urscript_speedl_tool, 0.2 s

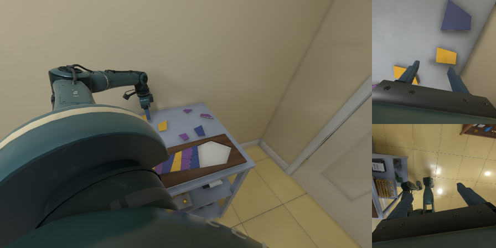R 393 207 -113, 0 100 0, 62 0 -78, 110. L -222 446 623, 0 100 -1, -31 1 95, 71. Base. Head 52 40. Camera 503, 0 64 77, 100 0 0

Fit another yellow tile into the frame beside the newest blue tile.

speedl(in_tool([0.000, 0.000, 0.000, 0.00, 0.00, 0.00]), a=5) # right
rq_move(0) # right
speedl(in_tool([0.047, 0.111, 0.057, -0.03, 0.01, -0.97]), a=5) # left
rq_move(91) # left
set_base([0.000, 0.000, 0.00])
set_head([0.00, 0.00])
